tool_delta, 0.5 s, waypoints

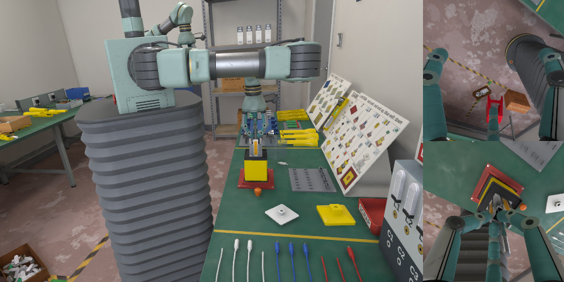R 139 342 915, 3 100 -1, -17 0 -98, 12, tips 0 -13 146, 12 8 147, -11 8 147. L -126 100 1397, 0 100 0, 76 0 -65, 142, tips 0 82 147, 71 -41 147, -71 -41 147. Base. Camera 532, -3 37 93, 100 8 0

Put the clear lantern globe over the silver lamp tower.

R515461419501499481539t500476500i520511499m479511499 L500500500500500500500 B500500500
